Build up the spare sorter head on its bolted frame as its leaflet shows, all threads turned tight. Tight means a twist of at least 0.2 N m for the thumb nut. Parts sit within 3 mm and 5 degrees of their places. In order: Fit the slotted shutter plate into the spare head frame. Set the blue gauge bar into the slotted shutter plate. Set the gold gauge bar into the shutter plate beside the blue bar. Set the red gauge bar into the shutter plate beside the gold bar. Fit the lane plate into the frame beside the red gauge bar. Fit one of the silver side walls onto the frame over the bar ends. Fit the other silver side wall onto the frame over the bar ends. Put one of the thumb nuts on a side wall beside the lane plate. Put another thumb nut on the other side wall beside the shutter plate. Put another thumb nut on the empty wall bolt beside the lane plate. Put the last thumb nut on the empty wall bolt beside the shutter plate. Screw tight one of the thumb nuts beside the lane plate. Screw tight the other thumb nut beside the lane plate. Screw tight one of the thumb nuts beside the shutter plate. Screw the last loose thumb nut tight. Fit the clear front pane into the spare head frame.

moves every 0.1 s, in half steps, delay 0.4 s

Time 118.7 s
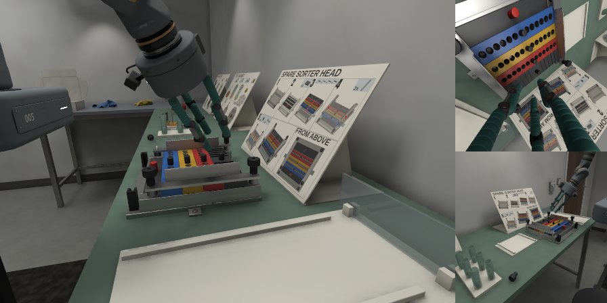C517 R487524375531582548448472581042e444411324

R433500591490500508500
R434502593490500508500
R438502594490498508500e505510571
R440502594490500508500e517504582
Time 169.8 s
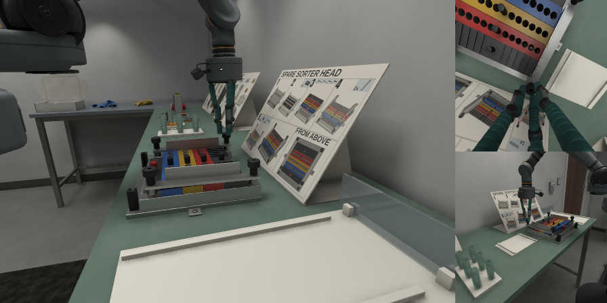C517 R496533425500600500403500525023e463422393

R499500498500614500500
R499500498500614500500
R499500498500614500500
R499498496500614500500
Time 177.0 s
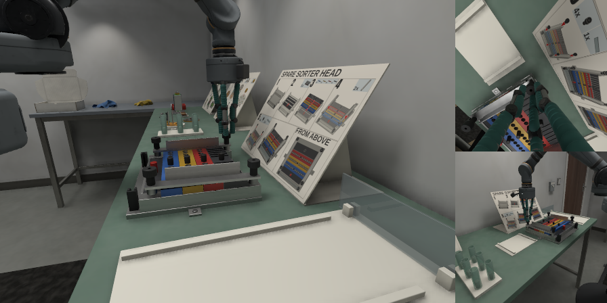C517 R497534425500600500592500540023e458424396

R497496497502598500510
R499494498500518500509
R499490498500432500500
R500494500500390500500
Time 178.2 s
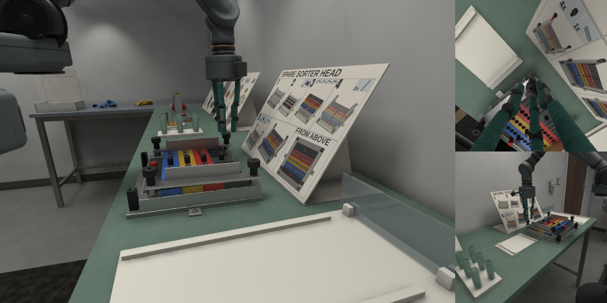C517 R496532424500600500597500526032e458424396

R500500500498384500500
R500500500500384502500
R500500500500386502500
R500500500500386500500
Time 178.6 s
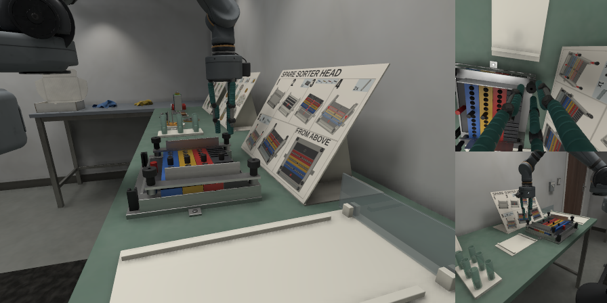C517 R496532425500600500532500595032e459423395

R500500500500384500500
R500500500498384500500
R502500500498386500500
R500500500500384500500
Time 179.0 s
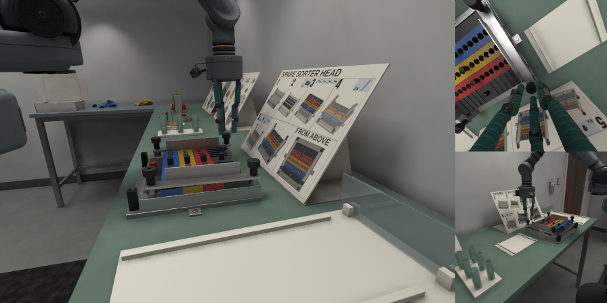C517 R496532424500600500458500591032e461422394

R500500500500384502500
R500500500500384500500
R502500500500384500500
R500500500498386500500
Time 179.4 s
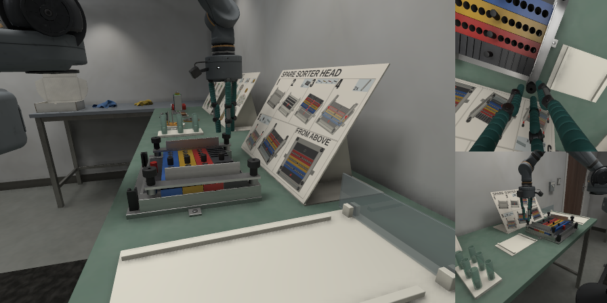C517 R496532425501600500401501516032e463422392

R500500500498386500500
R500500500500384500500
R500500500500384500500
R500502500500384500500
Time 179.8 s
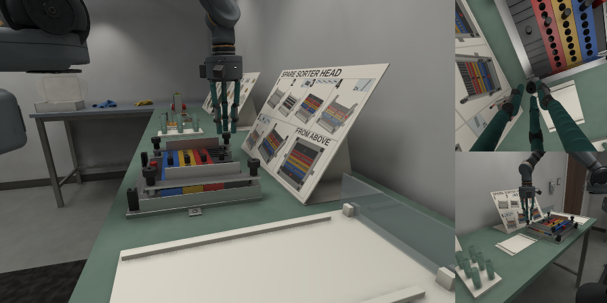C517 R497532424500600500425500434032e464422390

R500506500498394500500
R502512500500434500500
R500518500500476500500
R500514500
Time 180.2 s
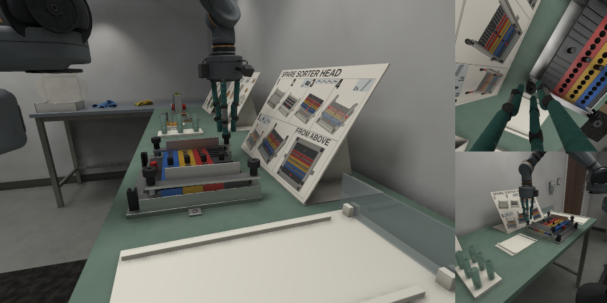C517 R496533424500600500502500400032e466422389

hold
hold
hold
R500500500500546500482
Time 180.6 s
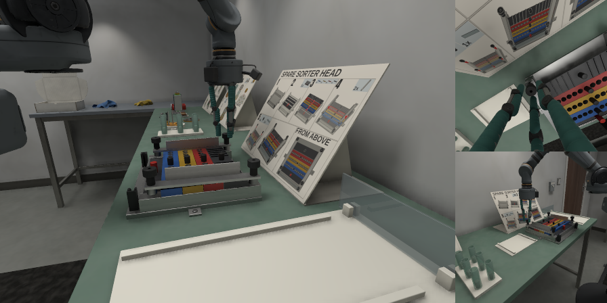C517 R496535424500600500542500409032e467424389

R500500500502594500500
R500500500502612500500
R500498500500612500500
R500498500500610500500
R500498500500612500500
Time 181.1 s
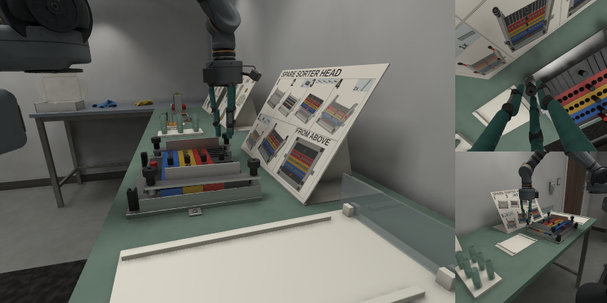C517 R496536424500600500529500404032e467424389

R500498500502612500500
R500498500502610500500e491498512
R500498500502612500500
R500498500500612500500
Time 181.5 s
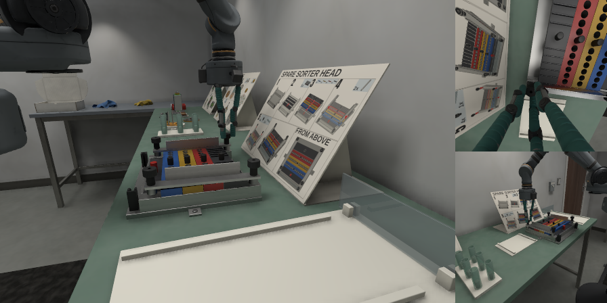C517 R496536424500600500448500415023e466424391

R500498500502612500500
R500498500502612500500
R500498498500610500500
R500498498500612500500
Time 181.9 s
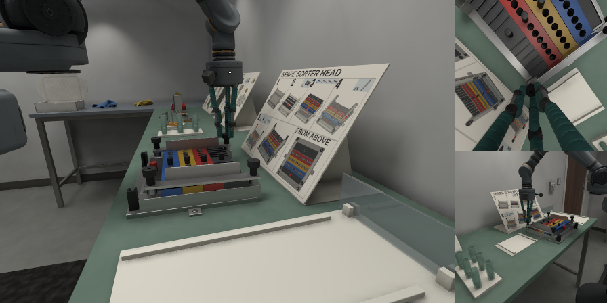C517 R496536424500600500402500482023e464423393

R500498498502612500500
R500498498502612500500
R499498498500612500500
R499498498500612500500
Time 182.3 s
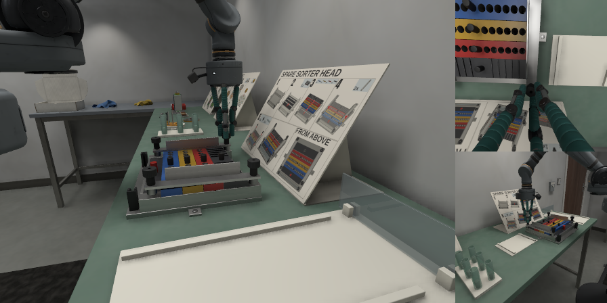C517 R496536425500600500421500561023e463424394

R499498498500612500500
R499498496500612500500
R499498496500612500500
R499498496500612500500
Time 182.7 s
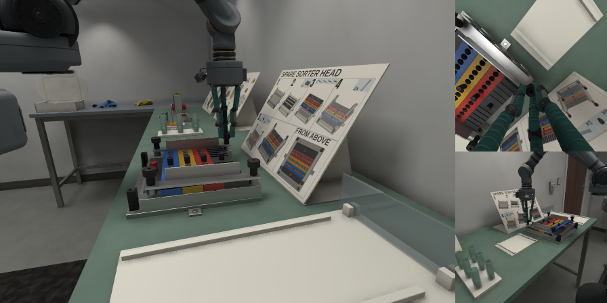C517 R496536425500600500483500599023e462424395

R499498496500612500500
R497498495500612500500
R497498495500614500500
R497498497500614500500
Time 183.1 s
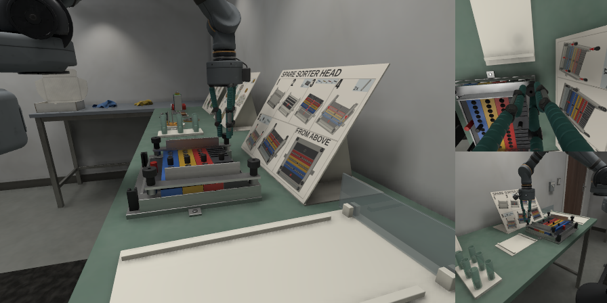C517 R497536425500600500570500572023e460425396

R497498497500614500500
R499498498500610500500
R497498497502598500500
R497498497500574500500
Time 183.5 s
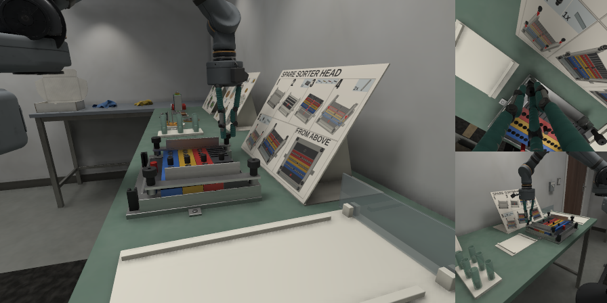C517 R497536425500600500600500496023e458426397

R499498496500536502500
R497498495500512502500
hold
hold
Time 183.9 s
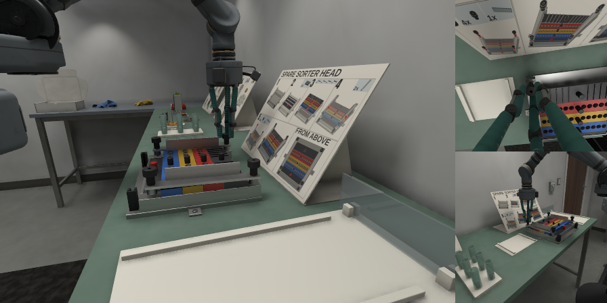C517 R497536425500600500575500434023e456427397

R498498500500500500500
hold
hold
hold
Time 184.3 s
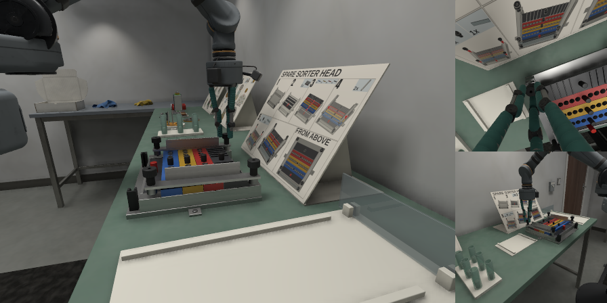C517 R497536425500600501557500418023e456428397

hold
R499498498
R497498495
hold
hold
R498498500
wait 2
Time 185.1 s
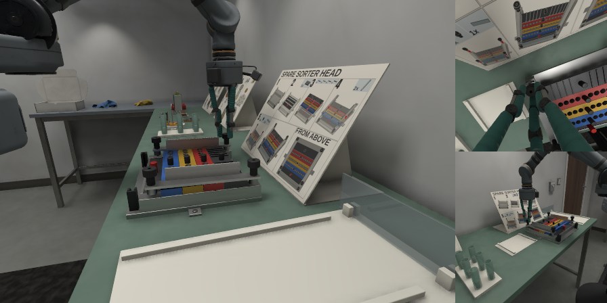C517 R497536425500600501556500417023e456428397

hold
R500500500
hold
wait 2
R500500500500500500510
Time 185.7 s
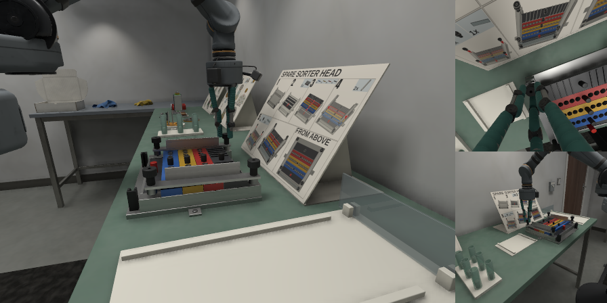C517 R497536425500600501556500417023e456428397

R500500500500500500505
hold
hold
R500496500500500500504
R499484498
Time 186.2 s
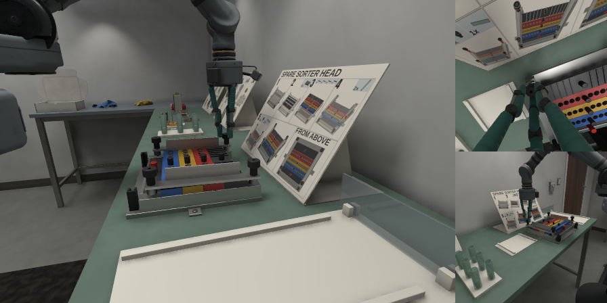C517 R497536425500600501557500417023e456428397

R497476495500490500500
R499484498500454500500
R500494500500418500500
R502500500498402500500
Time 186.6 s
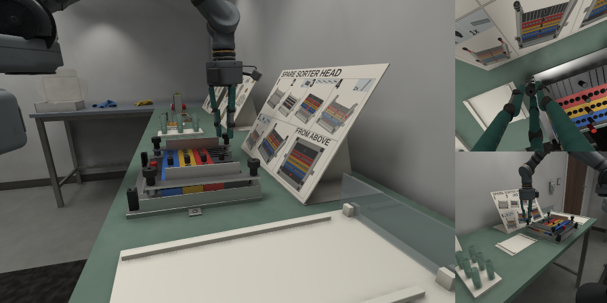C517 R497535425500600501556500417028e456428397

R500502500498400500500
R500500502500400500500
R500500502500402500500
R500500500500402500500
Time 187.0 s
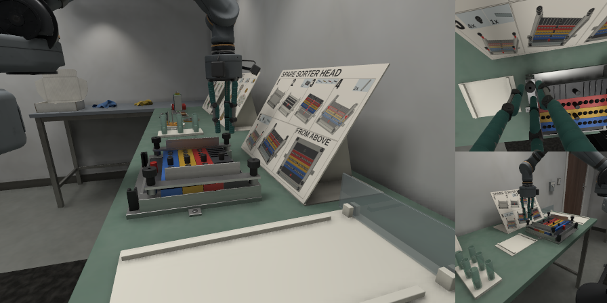C517 R496532424500600501580500440032e456425396

R500500500500402500500
R500500500500400500500
R500500500500400500500
R502502500500400500500
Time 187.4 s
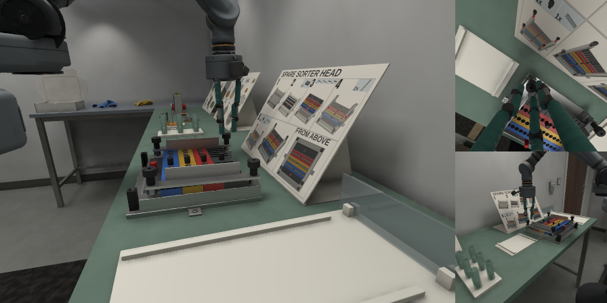C517 R496532424500600501600500502032e457424396

R500508500500410500500
R500516500500448500500
R500518500500484500500
R500512500
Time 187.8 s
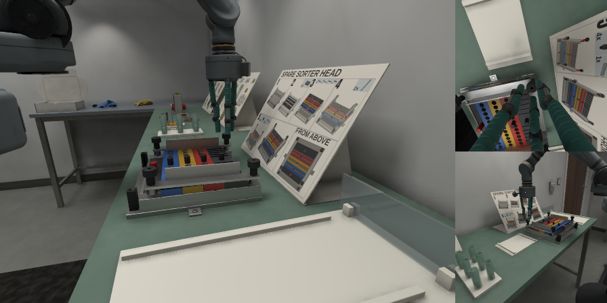C517 R496532424500600500565500576032e459423395

hold
hold
R500498500500506498482
R500500500500540500500
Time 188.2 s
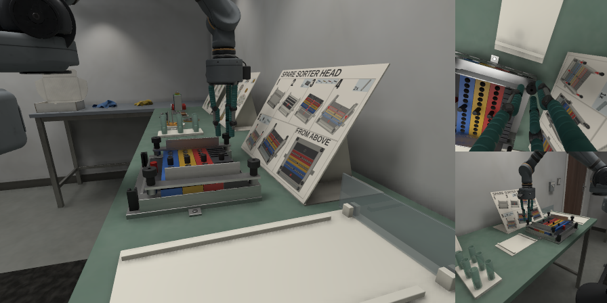C517 R496534424500600500528500596032e461424395

R500500500500578500500
R500500500500594500500
R499500498500598500500
R499500496502598500500
